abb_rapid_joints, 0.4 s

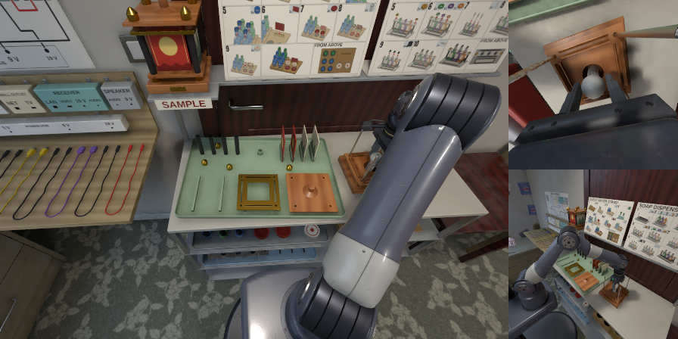R joints 35 49 65 0 66 -127, 512 -318 98, 1 0 -100, 100 3 1, 46. Torso joints 492. Base. Camera 17 148 691, 62 -3 -78, -6 -100 0
MoveAbsJ [35.2,49.3,64.8,0.2,65.5,-126.8], vmax, fine, tool0;
g_MoveTo 46.3;
Set_torso [491.8];
Set_base [0.0,0.0,0.0];

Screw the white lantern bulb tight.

MoveAbsJ [35.0,49.3,64.9,-0.3,65.3,-126.4], vmax, fine, tool0;
g_MoveTo 36.3;
Set_base [0.0,-0.1,0.0];
